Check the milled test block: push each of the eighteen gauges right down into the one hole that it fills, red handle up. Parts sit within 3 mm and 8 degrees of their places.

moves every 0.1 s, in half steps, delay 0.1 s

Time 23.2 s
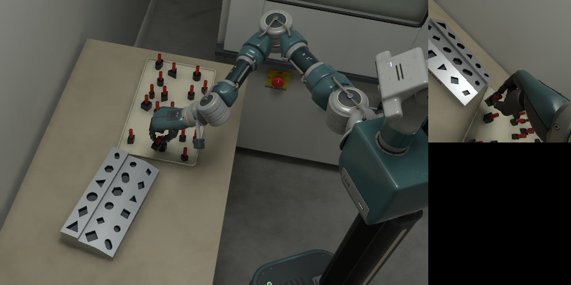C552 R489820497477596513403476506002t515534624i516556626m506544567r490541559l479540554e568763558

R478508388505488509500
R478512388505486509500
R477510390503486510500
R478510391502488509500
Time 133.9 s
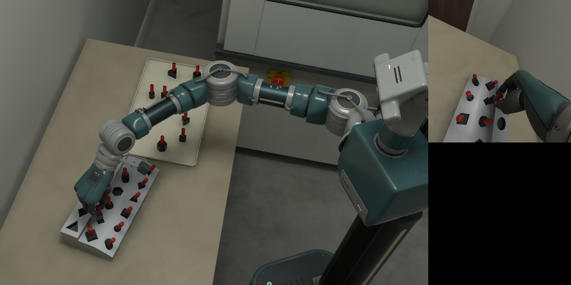C552 R453824442499600500443499418000t515536624i516559625m506544568r490541560l479540554e531770512

hold
hold
hold
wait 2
R506502501498504501500
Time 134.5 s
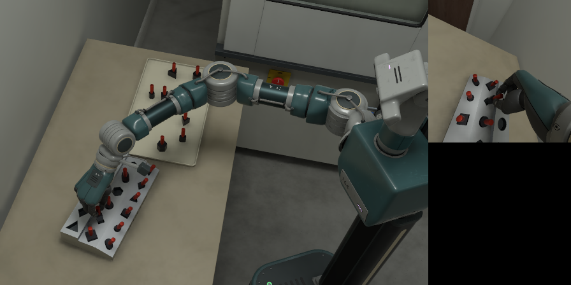C552 R453825442499600500443499418000t515536624i516559625m506544568r490541560l479540554e531771512

R508508501498508504500
R507512502498508504500e505500509
R506512501
R504510499
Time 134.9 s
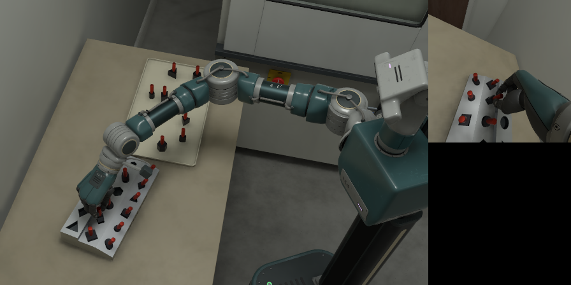C552 R453827442498600498440497420000t515536624i516559625m506544568r490541560l479540554e531771514

R503514497
R503510497
R503510497
hold
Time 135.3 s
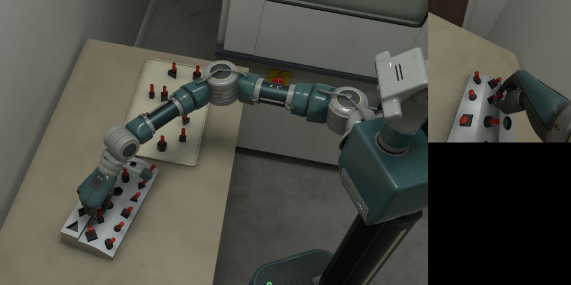C552 R453830442498600498440497420000t515536624i516559625m506544568r490541560l479540554e532772514

hold
hold
R503504500
R503510500
R504510499
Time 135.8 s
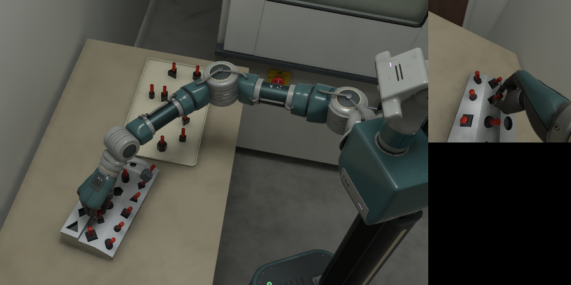C552 R453830442497600498440497420000t515536624i516559625m506544568r490541560l479540554e532772514

R503506497
hold
hold
R504500499t501504499i500496499
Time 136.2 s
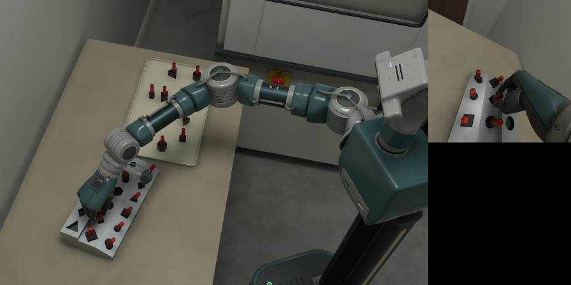C552 R453832442497600498440497420000t515536624i516559625m506544568r490541560l479540554e532773513

R504498499t500501500i500499500
Rt500499500i500501500
Rt500499500i500501500
R503498500t500498500i500502500
R503496500t500497500i500503500
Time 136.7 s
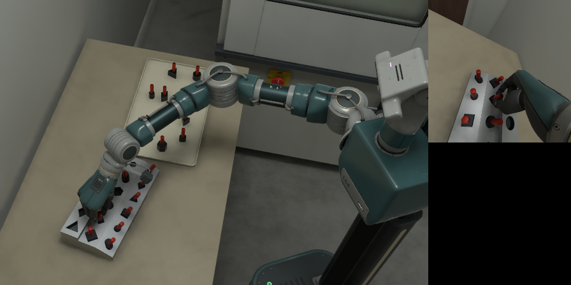C552 R454832442498600498440497420002t515535625i516560626m506544568r490541560l479540554e532773514

R503488500t500494500i499505500m500500501r500500501l500500501
R503478497m500500502r500500502l500500502
R504460499r500498503l500500503
R504446502m500500502r500499503l500500502
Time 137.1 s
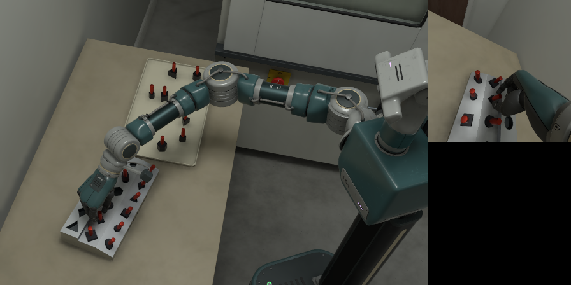C552 R454830442498600498440497420009t515530625i515564626m507544568r490541561l479540555e532772514

R507430512500504500500m500500502r500499503l500500502
R510424525500508500500m500500502e509462529
R514428548500518500500m500500502r500500502
R517442568500526500500m500500502l500499501
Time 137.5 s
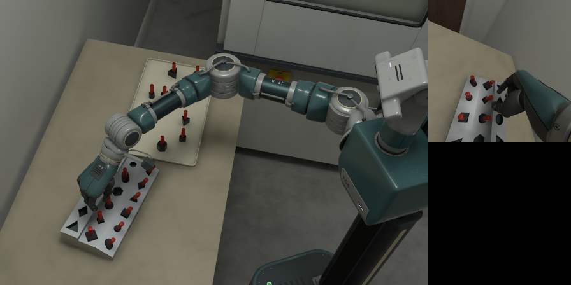C552 R454817445497600498438497422011t515529625i515566626m507543571r490540565l478540558e533767518

R520460584499532498500m500500502
R522474590500536497500m500500502
R523488595502538499500l501499501
R523494595502538499500
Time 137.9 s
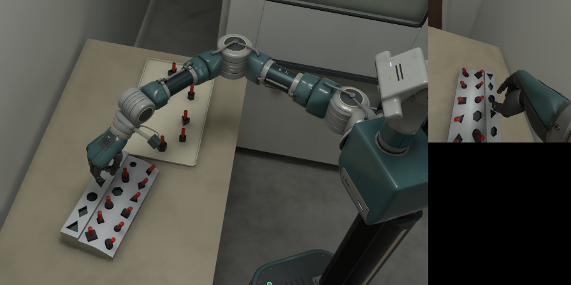C552 R458808461498600498422497437011t515529625i515566626m507543573r490540566l478539559e540762532

R522502596502538499500
R522506596502540499500
R522510596500540500500e545494548
R522512596500538500500
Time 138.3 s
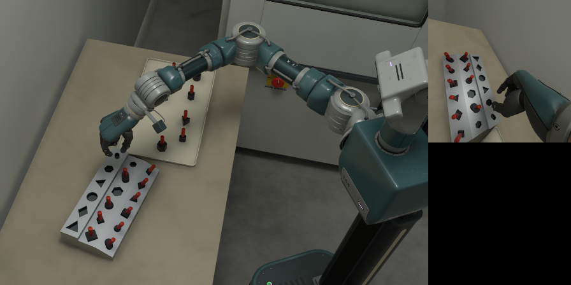C552 R462809481498600499408498461011t515528625i515566626m507543574r490540566l479539560e550761544

R522512593500538500500
R522514593502538499500
R521514594502538499500
R522512596502538499500
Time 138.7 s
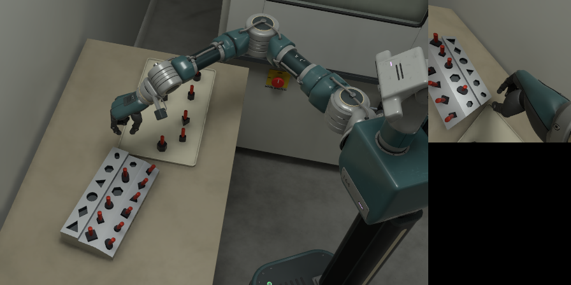C552 R466811501498600500401498488011t515528625i515566626m507543574r490540566l479539560e560760553

R523512595500540500500
R523512595500540500500
R522514593502538499500
R521514594502538499500
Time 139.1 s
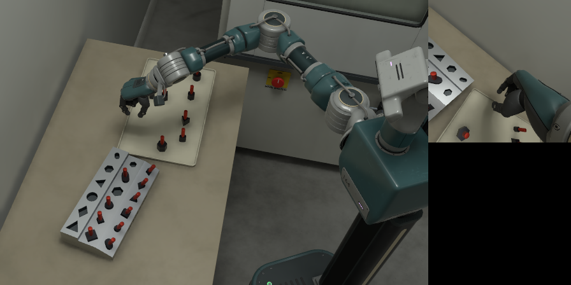C552 R471815521498600500401498517011t515528625i515566626m507543574r490540566l479539560e569761559

R521514594500538500500
R522514596500540500500
R523516595500538500500
R523520595500536500500
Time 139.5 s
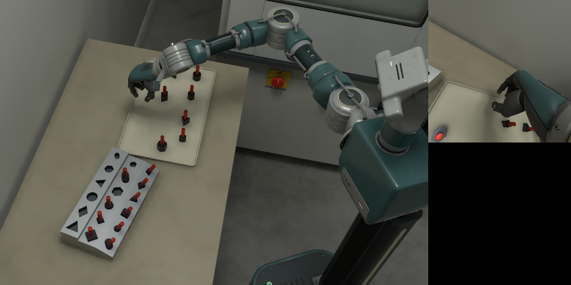C552 R475818541499600500410499543011t515528625i515566626m507543574r490540566l479539560e575760562

R521520592500530500500
R519522583502522499500
R516524567502514499500
R513524547500508500500
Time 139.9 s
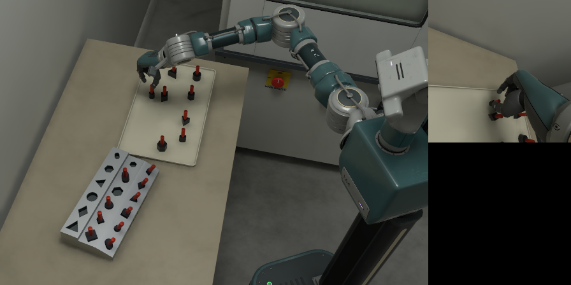C552 R479822560499600500421500561011t515528625i515566626m507543574r490540566l479539560e579760564

R508520525
R505516509
R504512502
R503508497
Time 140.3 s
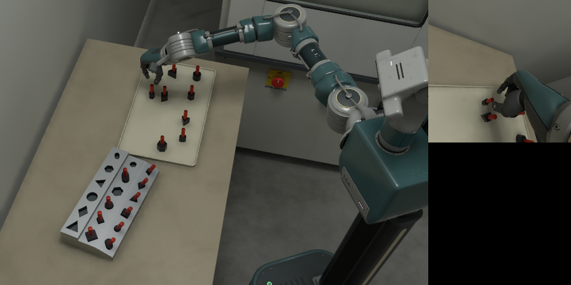C552 R480827567499600499423500564011t515528625i515566626m507543574r490540566l479539560e580760564

hold
hold
hold
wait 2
R503510500501500502500
